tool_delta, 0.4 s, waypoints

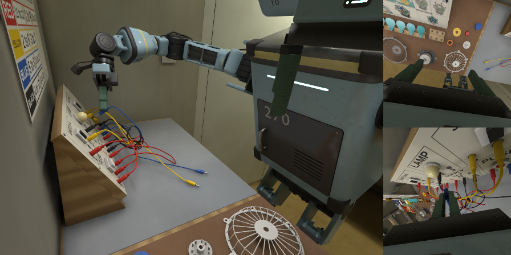R -263 221 609, 15 82 -55, -24 57 79, 10. L 147 72 195, 0 100 0, -48 0 88, 110. Base. Camera 441, 3 41 91, 100 -7 0

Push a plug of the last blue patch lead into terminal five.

R519514522506512522490 L500500499500500500500 B500500500
